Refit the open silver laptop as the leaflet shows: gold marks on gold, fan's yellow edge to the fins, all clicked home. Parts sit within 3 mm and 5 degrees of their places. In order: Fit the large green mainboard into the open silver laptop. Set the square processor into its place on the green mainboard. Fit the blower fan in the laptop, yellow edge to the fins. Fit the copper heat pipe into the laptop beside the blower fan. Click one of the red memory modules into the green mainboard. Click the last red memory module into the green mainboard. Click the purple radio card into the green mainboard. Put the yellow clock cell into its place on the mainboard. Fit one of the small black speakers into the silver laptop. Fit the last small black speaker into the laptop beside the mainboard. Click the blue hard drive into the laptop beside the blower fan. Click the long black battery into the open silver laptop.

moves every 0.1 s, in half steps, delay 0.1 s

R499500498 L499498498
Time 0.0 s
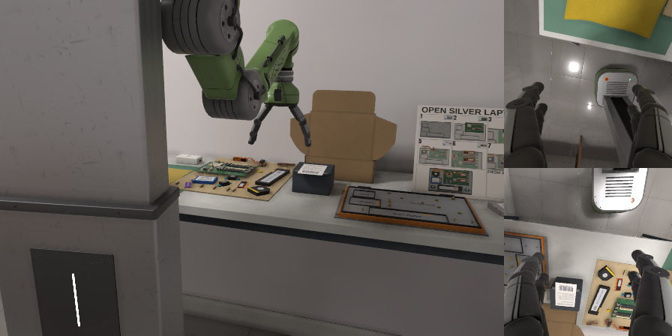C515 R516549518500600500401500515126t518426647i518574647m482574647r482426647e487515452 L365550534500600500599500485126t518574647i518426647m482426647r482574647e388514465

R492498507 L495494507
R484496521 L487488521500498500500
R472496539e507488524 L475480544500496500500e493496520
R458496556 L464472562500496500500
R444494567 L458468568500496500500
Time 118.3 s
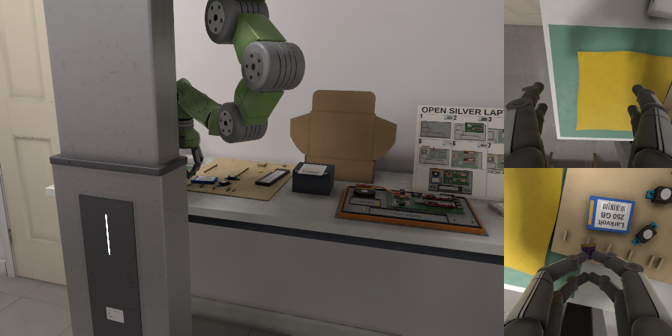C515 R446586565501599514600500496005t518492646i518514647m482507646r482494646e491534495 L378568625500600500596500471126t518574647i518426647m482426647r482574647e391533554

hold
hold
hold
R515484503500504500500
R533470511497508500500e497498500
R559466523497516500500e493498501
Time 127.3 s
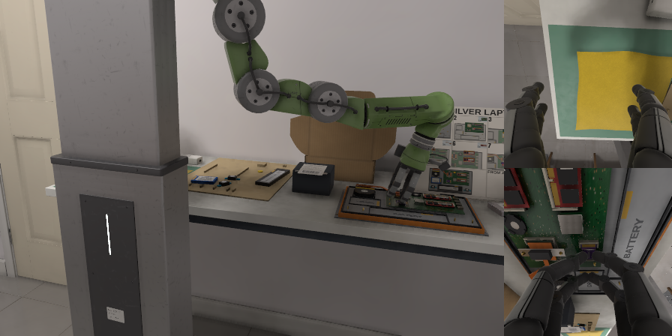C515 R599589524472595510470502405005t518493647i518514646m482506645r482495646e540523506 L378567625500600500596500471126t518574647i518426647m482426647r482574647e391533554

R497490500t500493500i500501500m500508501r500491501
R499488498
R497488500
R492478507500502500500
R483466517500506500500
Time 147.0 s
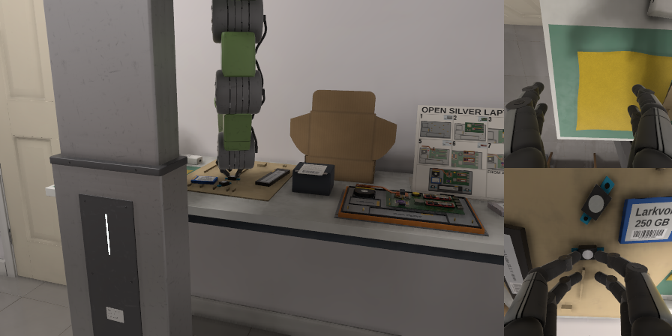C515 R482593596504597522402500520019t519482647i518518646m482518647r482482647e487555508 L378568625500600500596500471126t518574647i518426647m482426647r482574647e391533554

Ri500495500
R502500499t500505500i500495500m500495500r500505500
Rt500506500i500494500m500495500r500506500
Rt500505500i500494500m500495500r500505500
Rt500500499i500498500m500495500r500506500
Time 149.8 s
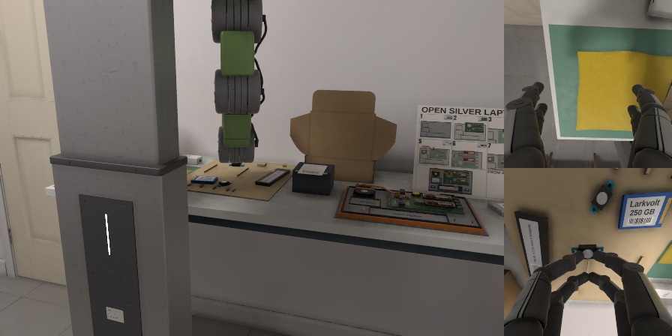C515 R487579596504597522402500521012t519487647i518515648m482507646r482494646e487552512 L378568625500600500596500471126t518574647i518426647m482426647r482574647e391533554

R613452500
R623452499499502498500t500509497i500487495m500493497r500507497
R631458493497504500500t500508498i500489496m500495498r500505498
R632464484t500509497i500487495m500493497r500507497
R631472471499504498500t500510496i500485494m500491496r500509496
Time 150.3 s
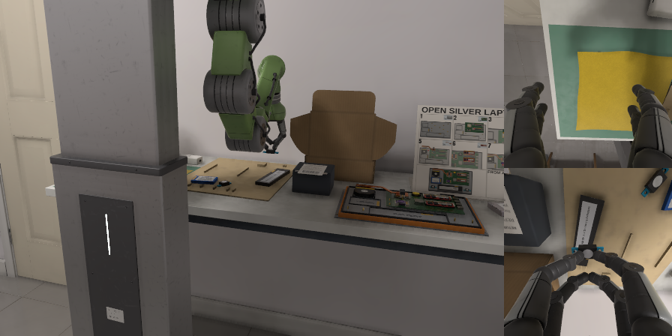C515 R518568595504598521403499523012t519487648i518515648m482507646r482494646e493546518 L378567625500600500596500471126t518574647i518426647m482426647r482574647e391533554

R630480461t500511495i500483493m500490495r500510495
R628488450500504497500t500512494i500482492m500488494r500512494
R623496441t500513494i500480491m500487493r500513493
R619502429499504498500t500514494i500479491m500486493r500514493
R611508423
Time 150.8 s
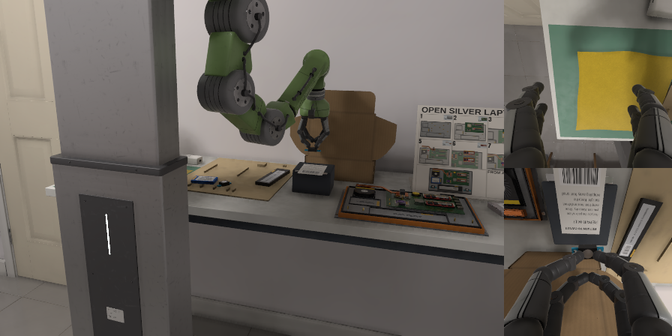C515 R551564583504598521403499525012t519487647i518515648m482506645r482495645e504541519 L378567625500600500596500471126t518574647i518426647m482426647r482574647e391533554

R599514409499504498500
R583520397
R560526382499504498500
R535530372
R510534367499504498500
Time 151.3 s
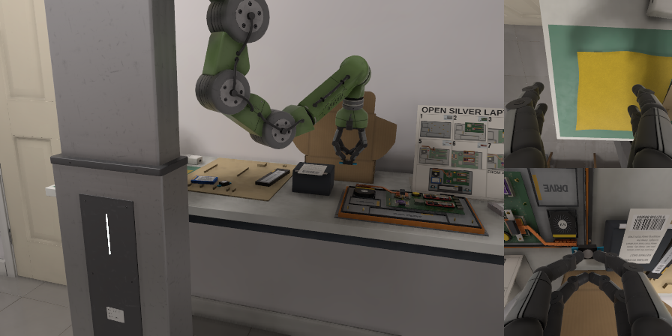C515 R573569556505598521404499528012t519487647i518515648m482506645r482495645e509541512 L378567625500600500596500471126t518574647i518426647m482426647r482574647e391533554

R491536370
R482538378497502500500
R481540389
R482542412
R486542435
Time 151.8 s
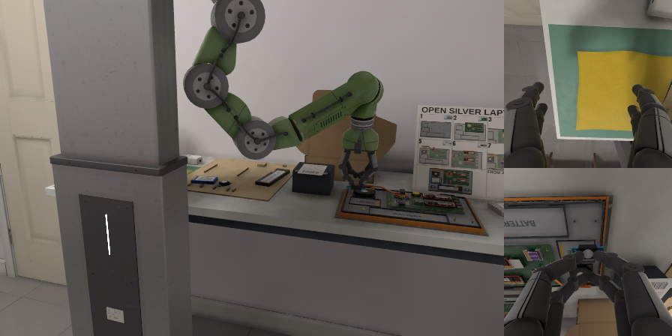C515 R571579525506598520404499530012t519487647i518515648m482506645r482495645e497545501 L378567625500600500596500471126t518574647i518426647m482426647r482574647e391533554

R492536460498502501500t500512495i500482493m500489495r500511495
R496528480t500509496i500487495m500494497r500506497
Rt500507497i500489496m500495498r500505498e486482499
R499504498499500498500
hold
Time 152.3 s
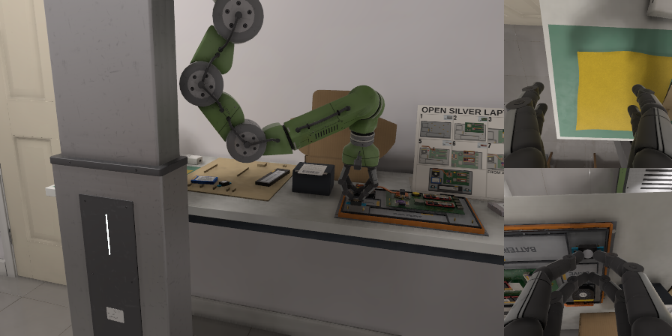C515 R569586518505598520405499530012t519487647i518516648m482507646r482495646e493547499 L378567625500600500596500471126t518574647i518426647m482426647r482574647e391533554

hold
hold
hold
Re500486500
hold
R499498498
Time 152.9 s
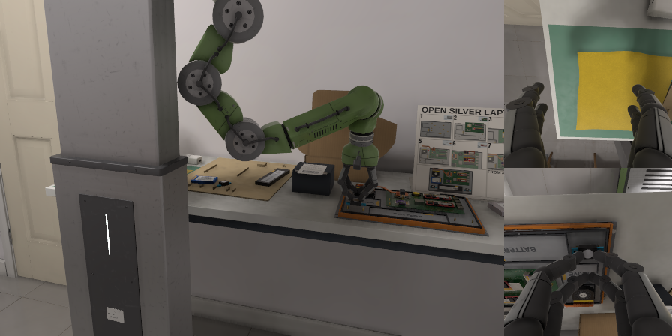C515 R569586518505598519405499530012t519487647i518516648m482507646r482495646e492546499 L378567625500600500596500471126t518574647i518426647m482426647r482574647e391533554

hold
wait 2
R500504497504500499500
R502508499506502498500
R502512499504502499500
R499512498
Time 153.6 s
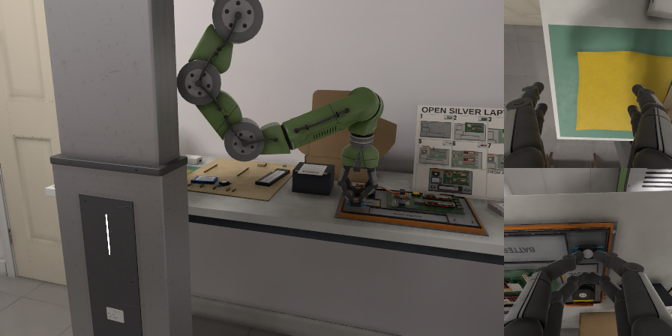C515 R569587518506597522405499531012t519487647i518516648m482507646r482495646e491546499 L378567625500600500596500471126t518574647i518426647m482426647r482574647e391533554

R499512498
R499510498
R499508498
hold
R499502498
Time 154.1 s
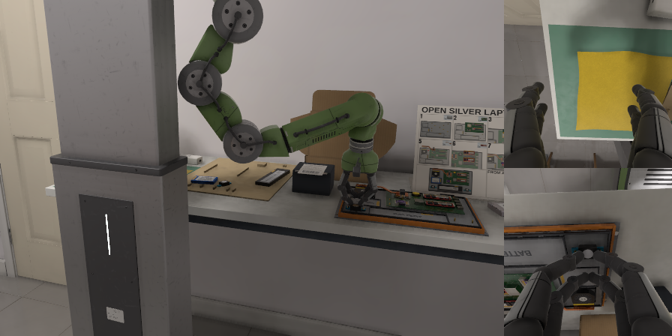C515 R569590518506597522405499531012t519487647i518516648m482507646r482495646e491547499 L378567625500600500596500471126t518574647i518426647m482426647r482574647e391533554

hold
Rt500508497i500488495m500494497r500506497
Rt500509496i500486494m500492496r500508496
Rt500511496i500484494m500490496r500510496
Rt500512495i500483493m500489495r500511495
Rt500513494i500481492m500487494r500512494
Rt500514494i500479491m500486493r500514493
Ri500480491
R499500498t500509496i500485494m500492496r500507496
Rt500501498i500495497m500503499r500496499
R500496497t500496499i500502499m500511501r500488501
R500494497t500495499i500503499r500488501
R500492497t500495500m500509502
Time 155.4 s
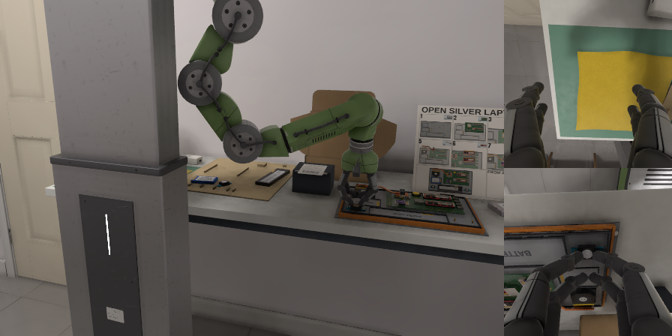C515 R569590518506597522405499531014t519485646i518515646m482511645r482489645e491547499 L378567625500600500596500471126t518574647i518426647m482426647r482574647e391533554

R498488501t500498500r500496501
R499474508
R503462521
R508454552
R511450583
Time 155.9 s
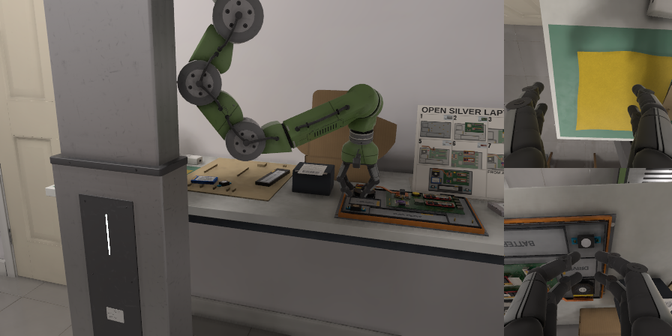C515 R570585520506597522405499531020t519482646i518518646m482518647r482482647e492546499 L378567625500600500596500471126t518574647i518426647m482426647r482574647e391533554

R512448606
R514446617
R512448621
R507450624
R490456623502504499500
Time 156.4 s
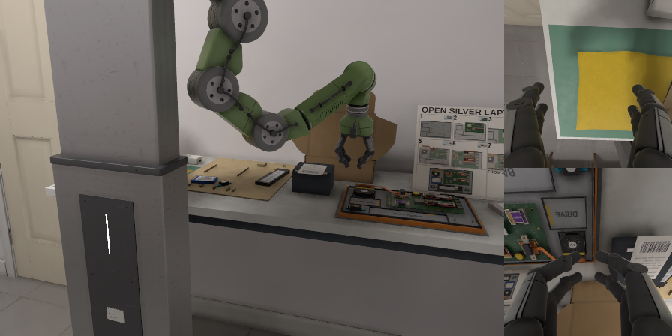C515 R573570551506597521405499531020t519482646i518518646m482518647r482482647e504541506 L378567625500600500596500471126t518574647i518426647m482426647r482574647e391533554

R471464620502508499500
R442478611503512500500e498492541 Le500502500
R418492597503514500500
R395510577502516499500
R384522558500518500500
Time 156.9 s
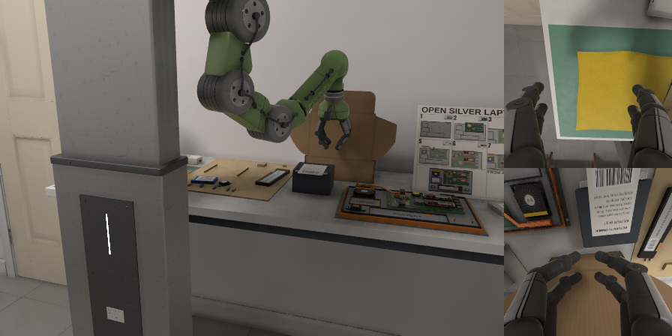C515 R560565580509597521408500540020t519482646i518518646m482518647r482482647e508538518 L378568625500600500596500471126t518574647i518426647m482426647r482574647e391533554

R378530539501520502500
R375536529501520502500
R372540520501520502500
R373540515501520502500
R373538509501520502500
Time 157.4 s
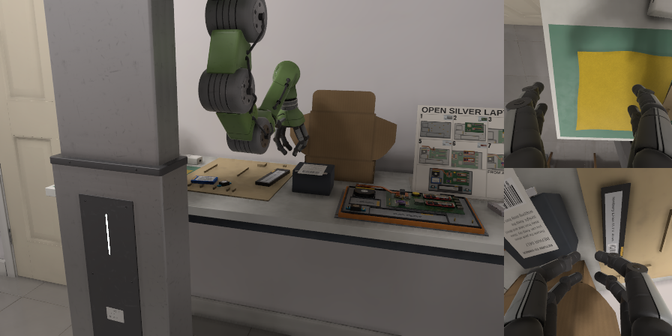C515 R528573590513597519417500556020t519482646i518518646m482518647r482482647e495546515 L378567625500600500596500471126t518574647i518426647m482426647r482574647e391533554

R372538502501518502500
R372534492500518503500
R374530482500518503500
R385520465500514503500
R399512447500512503500
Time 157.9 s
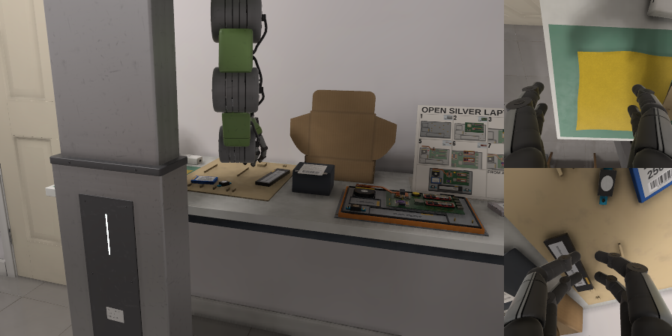C515 R495582589516597516428500569020t519482646i518518646m482518647r482482647e488551508 L378568625500600500596500471126t518574647i518426647m482426647r482574647e391533554

R420506445500510503500
R440506452
R464508468498504501500
R483512483
R495508494
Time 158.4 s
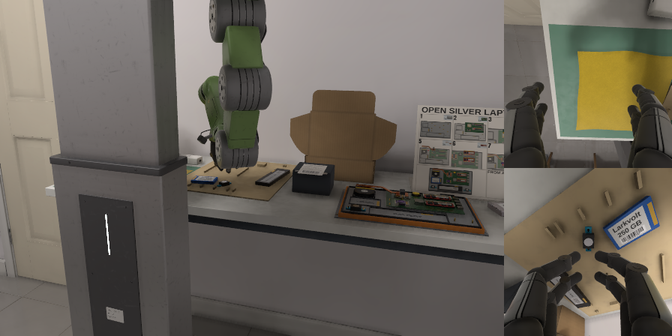C515 R478584578517597515433500574020t519482646i518518646m482518647r482482647e487552500 L378567625500600500596500471126t518574647i518426647m482426647r482574647e391533554

hold
R500500497
hold
hold
hold
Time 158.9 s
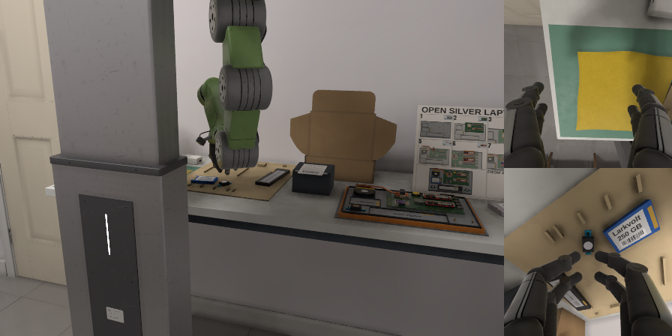C515 R477585578517597515432500574020t519482646i518518646m482518647r482482647e487552500 L378567625500600500596500471126t518574647i518426647m482426647r482574647e391533554

hold
R502512499t500501500i500499500m500499500r500501500
R502522499t500508497i500488495m500487495r500513495
R502526499t500501500i500498500m500497500r500503500
R500522497501502502500t500506498i500491497m500490496r500510496
R500518497t500515493i500479490m500479489r500521489
